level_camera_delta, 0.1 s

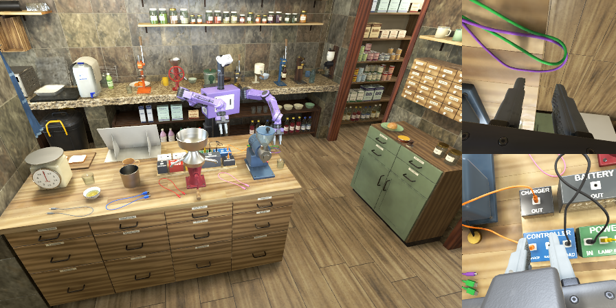R -41 909 1763, 15 85 -51, -96 0 -28, 27. L 393 1051 1861, 4 93 -35, 99 1 13, 38. Base. Camera 1128, 1 53 85, 100 -1 0

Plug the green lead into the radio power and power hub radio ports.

R500500500 L534527494502498500500 B500500500
